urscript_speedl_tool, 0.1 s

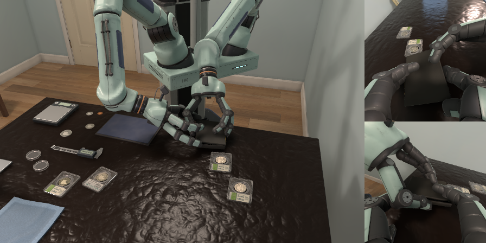R 39 545 800, 91 41 -3, 1 -10 -100, 89, tips 0 -59 177, 15 26 175, -15 79 177. L 77 556 792, -2 67 -75, -99 9 11, 67, tips 0 50 176, 15 -23 174, -15 -56 178. Camera 590, -1 55 83, 100 1 0

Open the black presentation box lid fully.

speedl(in_tool([-0.016, -0.006, 0.002, 0.00, 0.00, 0.00]), a=5) # right
rq_move(130) # right
set_thumb([0.000, -0.031, 0.004]) # right
set_index([0.000, 0.014, 0.002]) # right
set_middle([0.000, 0.061, 0.000]) # right
speedl(in_tool([0.000, 0.000, 0.000, 0.00, 0.00, 0.00]), a=5) # left
rq_move(167) # left
set_thumb([0.000, 0.107, 0.032]) # left
set_index([0.000, 0.000, 0.000]) # left
set_middle([0.000, -0.157, 0.052]) # left
